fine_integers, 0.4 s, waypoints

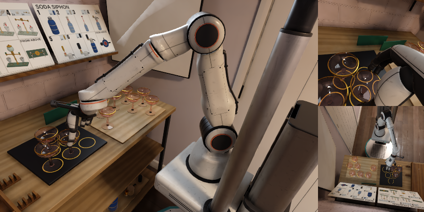R 582 293 122, 15 26 -95, 86 -51 -1, 96, tips 22 6 177, 34 124 178, 9 123 178, -14 59 82, -31 58 74. Base. Camera -103 612 699, 51 -70 -50, -77 -63 11
58167,29285,12172,-25714,-14615,-3918,9601,2214,585,17685,3384,12375,17820,872,12257,17826,-1393,5873,8216,-3092,5789,7437,0,0,0

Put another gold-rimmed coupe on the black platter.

58341,28560,15482,-25712,-14618,-3921,11250,2113,-62,17689,3384,13255,17812,870,13261,17814,-1393,5714,9022,-3056,5621,8076,-19,26,0
